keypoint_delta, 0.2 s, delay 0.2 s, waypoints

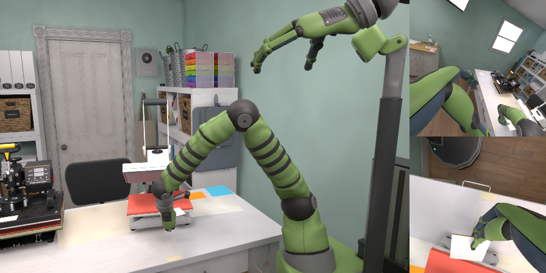R -139 549 1138, -4 38 92, 2 93 -38, 0, tips 14 33 147, 22 46 144, 7 49 144. L 168 -33 640, -33 64 69, 90 0 43, 118, tips 15 27 141, 23 -110 144, 6 -110 144. Camera 681, 0 18 98, 100 0 0

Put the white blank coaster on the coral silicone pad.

R456492537513498502512506499t506536493i495480489m499486492 L501500499499500500499500500
